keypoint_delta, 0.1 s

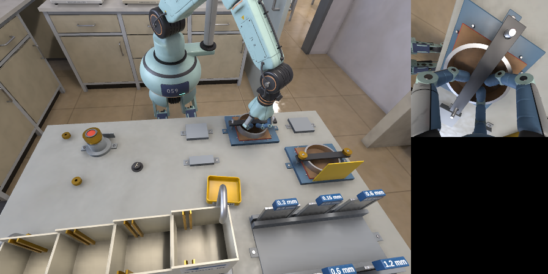R 218 595 573, -4 99 16, 11 16 -98, 24, tips 0 -27 133, 13 10 130, -13 11 130. Base. Camera 1457, 3 76 64, 100 -4 0

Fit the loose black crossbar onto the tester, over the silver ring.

R498497505502501509507502469t500499500i514505503m486505502
